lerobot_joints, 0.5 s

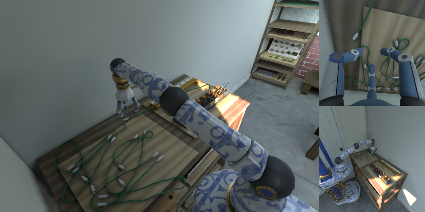R joints -10 64 -30 34 26 87 -165, 698 22 962, 0 -1 -100, -94 35 0, 49, tips 0 -33 147, 28 16 147, -28 16 147. Torso joints 520. Base. Camera 95 378 1537, 56 -54 -63, -71 -70 -3
{"j1.pos": -10.3, "j2.pos": 63.7, "j3.pos": -29.7, "j4.pos": 33.6, "j5.pos": 26.1, "j6.pos": 86.6, "j7.pos": -165.1, "grip.pos": 34, "thumb_x.pos": 0.0, "thumb_y.pos": -32.6, "thumb_z.pos": 146.9, "index_x.pos": 27.9, "index_y.pos": 15.8, "index_z.pos": 146.8, "middle_x.pos": -28.1, "middle_y.pos": 16.4, "middle_z.pos": 147.0, "t1.pos": 520.1, "forward.pos": 0.0, "left.pos": 0.0, "turn_left.pos": 0.0}

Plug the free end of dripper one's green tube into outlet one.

{"j1.pos": -11.3, "j2.pos": 64.1, "j3.pos": -33.7, "j4.pos": 35.5, "j5.pos": 27.8, "j6.pos": 84.7, "j7.pos": -132.6, "grip.pos": 34, "thumb_x.pos": 0.0, "thumb_y.pos": -32.7, "thumb_z.pos": 146.9, "index_x.pos": 28.0, "index_y.pos": 15.9, "index_z.pos": 146.8, "middle_x.pos": -28.1, "middle_y.pos": 16.5, "middle_z.pos": 147.0, "t1.pos": 520.1, "forward.pos": 0.0, "left.pos": -0.2, "turn_left.pos": 0.0}
